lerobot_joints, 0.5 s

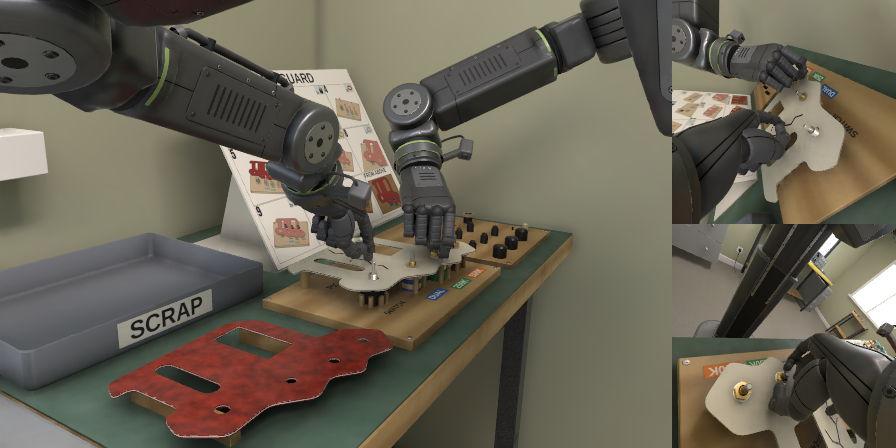R joints 80 22 -110 71 130 -77 -114, 445 -75 29, -6 3 -100, -86 50 7, 9, tips 14 24 91, 15 55 90, 5 36 58, -8 34 52, -18 34 47. L joints 73 43 -103 108 55 -32 9, 474 59 35, 14 0 -99, -38 92 -5, 0, tips 27 -66 80, 24 -92 102, 5 -33 54, -8 -32 50, -19 -32 46. Torso joints 791. Base. Camera -68 461 273, 78 -57 -26, -59 -81 1
{"right_j1.pos": 79.7, "right_j2.pos": 22.4, "right_j3.pos": -110.3, "right_j4.pos": 71.1, "right_j5.pos": 130.1, "right_j6.pos": -76.6, "right_j7.pos": -113.9, "right_grip.pos": 11, "right_thumb_x.pos": 14.1, "right_thumb_y.pos": 23.8, "right_thumb_z.pos": 91.0, "right_index_x.pos": 14.9, "right_index_y.pos": 55.0, "right_index_z.pos": 90.4, "right_middle_x.pos": 5.2, "right_middle_y.pos": 36.0, "right_middle_z.pos": 57.9, "right_ring_x.pos": -7.9, "right_ring_y.pos": 33.5, "right_ring_z.pos": 52.1, "right_little_x.pos": -17.6, "right_little_y.pos": 33.9, "right_little_z.pos": 46.9, "left_j1.pos": 72.5, "left_j2.pos": 42.9, "left_j3.pos": -102.5, "left_j4.pos": 107.5, "left_j5.pos": 55.3, "left_j6.pos": -31.9, "left_j7.pos": 9.0, "left_grip.pos": 0, "left_thumb_x.pos": 27.5, "left_thumb_y.pos": -65.7, "left_thumb_z.pos": 79.8, "left_index_x.pos": 24.3, "left_index_y.pos": -92.2, "left_index_z.pos": 101.9, "left_middle_x.pos": 4.6, "left_middle_y.pos": -33.3, "left_middle_z.pos": 54.1, "left_ring_x.pos": -8.3, "left_ring_y.pos": -31.9, "left_ring_z.pos": 49.6, "left_little_x.pos": -18.5, "left_little_y.pos": -32.0, "left_little_z.pos": 45.9, "t1.pos": 791.2, "forward.pos": 0.0, "left.pos": 0.0, "turn_left.pos": 0.0}

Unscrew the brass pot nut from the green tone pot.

{"right_j1.pos": 82.7, "right_j2.pos": 36.9, "right_j3.pos": -114.6, "right_j4.pos": 91.2, "right_j5.pos": 129.3, "right_j6.pos": -41.9, "right_j7.pos": -78.8, "right_grip.pos": 11, "right_thumb_x.pos": 14.2, "right_thumb_y.pos": 23.7, "right_thumb_z.pos": 90.3, "right_index_x.pos": 14.6, "right_index_y.pos": 54.8, "right_index_z.pos": 91.4, "right_middle_x.pos": 5.2, "right_middle_y.pos": 36.9, "right_middle_z.pos": 61.7, "right_ring_x.pos": -7.9, "right_ring_y.pos": 33.5, "right_ring_z.pos": 55.3, "right_little_x.pos": -17.7, "right_little_y.pos": 32.9, "right_little_z.pos": 49.1, "left_j1.pos": 72.5, "left_j2.pos": 41.5, "left_j3.pos": -103.5, "left_j4.pos": 106.1, "left_j5.pos": 55.3, "left_j6.pos": -33.9, "left_j7.pos": 8.7, "left_grip.pos": 0, "left_thumb_x.pos": 27.5, "left_thumb_y.pos": -65.8, "left_thumb_z.pos": 79.6, "left_index_x.pos": 24.0, "left_index_y.pos": -71.1, "left_index_z.pos": 106.3, "left_middle_x.pos": 4.6, "left_middle_y.pos": -33.3, "left_middle_z.pos": 54.0, "left_ring_x.pos": -8.4, "left_ring_y.pos": -32.0, "left_ring_z.pos": 49.5, "left_little_x.pos": -18.4, "left_little_y.pos": -31.6, "left_little_z.pos": 46.3, "t1.pos": 791.8, "forward.pos": 0.0, "left.pos": 0.0, "turn_left.pos": 0.0}
